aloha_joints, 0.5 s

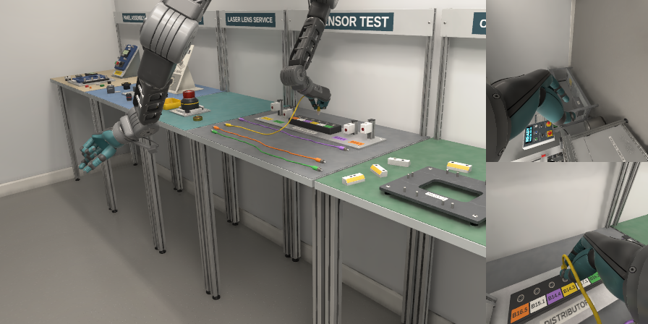R joints 27 57 -105 104 -147 93 63, 125 -441 97, 28 -52 -81, -88 -47 0, 1, tips 16 36 124, 16 58 126, 6 45 62, -10 43 56. L joints 7 48 -56 81 -44 -47 52, 471 436 100, 35 74 -58, -90 43 0, 15, tips 15 -26 124, 15 -68 126, 6 -44 75, -10 -40 66. Torso joints 674. Base. Camera -573 1277 539, 50 -80 -34, -86 -51 -6
[0.128, 0.839, -0.974, 1.419, -0.772, -0.825, 0.916, 0.16, 0.015, -0.026, 0.124, 0.015, -0.068, 0.126, 0.006, -0.044, 0.075, -0.010, -0.040, 0.066, 0.469, 1.000, -1.836, 1.806, -2.561, 1.629, 1.099, 0.01, 0.016, 0.036, 0.124, 0.016, 0.058, 0.126, 0.006, 0.045, 0.062, -0.010, 0.043, 0.056, 0.674, 0.000, 0.000, 0.000]

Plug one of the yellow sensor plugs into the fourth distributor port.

[0.128, 0.838, -0.974, 1.419, -0.772, -0.825, 0.915, 0.15, 0.015, -0.026, 0.125, 0.015, -0.068, 0.126, 0.006, -0.044, 0.074, -0.010, -0.040, 0.066, 0.457, 0.971, -1.832, 1.755, -2.560, 1.614, 1.107, 0.00, 0.017, 0.048, 0.121, 0.018, 0.045, 0.121, 0.006, 0.045, 0.063, -0.010, 0.043, 0.056, 0.674, 0.000, 0.000, 0.000]
